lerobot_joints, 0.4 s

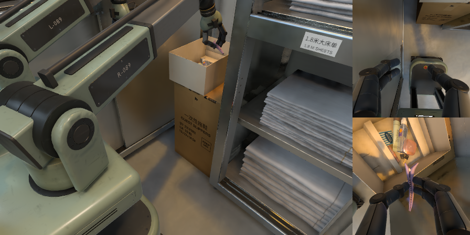R joints -17 99 263 -11 -78 41, 789 9 757, 38 -9 -92, 84 -39 38, 5, tips 0 -12 144, 12 10 146, -12 10 146. L joints 9 109 43 0 -109 81, 482 238 787, 0 0 -100, 0 -100 0, 58, tips 0 43 146, 12 -31 147, -12 -31 147. Torso joints 370. Camera -1 -551 1133, 54 55 -64, 71 -70 0
{"right_j1.pos": -17.2, "right_j2.pos": 98.6, "right_j3.pos": 263.3, "right_j4.pos": -11.4, "right_j5.pos": -78.5, "right_j6.pos": 41.4, "right_grip.pos": 4, "right_thumb_x.pos": 0.0, "right_thumb_y.pos": -11.6, "right_thumb_z.pos": 144.3, "right_index_x.pos": 11.5, "right_index_y.pos": 10.3, "right_index_z.pos": 145.9, "right_middle_x.pos": -11.5, "right_middle_y.pos": 10.4, "right_middle_z.pos": 146.0, "left_j1.pos": 8.9, "left_j2.pos": 109.1, "left_j3.pos": 42.9, "left_j4.pos": 0.0, "left_j5.pos": -109.1, "left_j6.pos": 81.1, "left_grip.pos": 46, "left_thumb_x.pos": 0.0, "left_thumb_y.pos": 43.2, "left_thumb_z.pos": 146.1, "left_index_x.pos": 11.5, "left_index_y.pos": -31.5, "left_index_z.pos": 147.0, "left_middle_x.pos": -11.5, "left_middle_y.pos": -31.5, "left_middle_z.pos": 147.0, "t1.pos": 370.1}

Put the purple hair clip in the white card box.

{"right_j1.pos": -20.2, "right_j2.pos": 96.1, "right_j3.pos": 267.7, "right_j4.pos": -4.4, "right_j5.pos": -68.8, "right_j6.pos": 14.1, "right_grip.pos": 0, "right_thumb_x.pos": 0.0, "right_thumb_y.pos": 12.5, "right_thumb_z.pos": 131.2, "right_index_x.pos": 11.5, "right_index_y.pos": -10.6, "right_index_z.pos": 135.0, "right_middle_x.pos": -11.5, "right_middle_y.pos": -9.5, "right_middle_z.pos": 136.1, "left_j1.pos": 8.9, "left_j2.pos": 109.1, "left_j3.pos": 42.9, "left_j4.pos": 0.0, "left_j5.pos": -109.1, "left_j6.pos": 81.1, "left_grip.pos": 32, "left_thumb_x.pos": 0.0, "left_thumb_y.pos": 34.9, "left_thumb_z.pos": 145.1, "left_index_x.pos": 11.5, "left_index_y.pos": -24.2, "left_index_z.pos": 146.1, "left_middle_x.pos": -11.5, "left_middle_y.pos": -24.2, "left_middle_z.pos": 146.1, "t1.pos": 370.0}
